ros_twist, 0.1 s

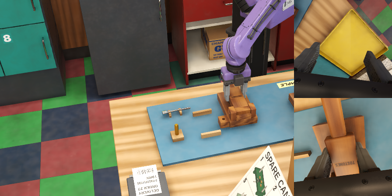R 270 -536 946, 0 0 -100, 52 85 0, 51. L 477 -79 1150, 0 0 -100, 0 100 0, 94. Base. Camera 1167 -1580 2114, -62 45 -65, 65 76 -9

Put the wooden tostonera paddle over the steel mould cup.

right_twist: {linear: {x: -0.006, y: 0.003, z: -0.002}, angular: {x: -0.01, y: -0.04, z: -0.01}}
right_gripper: {position: 0.072}
left_twist: {linear: {x: 0.000, y: 0.000, z: 0.000}, angular: {x: 0.00, y: 0.00, z: 0.00}}
left_gripper: {position: 0.094}
cmd_vel: {linear: {x: 0.000, y: 0.000}, angular: {z: 0.00}}
